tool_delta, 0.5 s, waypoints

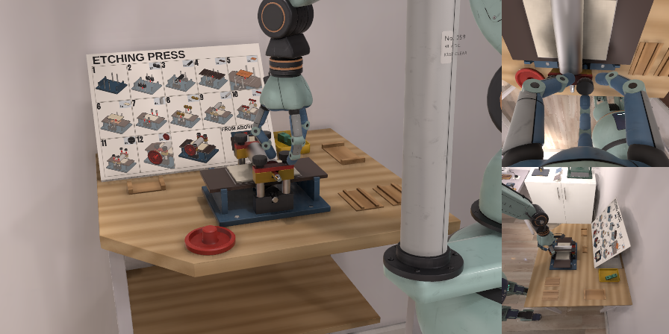R 59 355 980, 0 100 0, 98 0 -20, 37, tips 0 -27 146, 23 13 146, -24 13 146. Base. Camera 482, -1 36 93, 100 2 0

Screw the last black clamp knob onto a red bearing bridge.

R500500498500500365501t500501500i500500500m499500500 B500500500
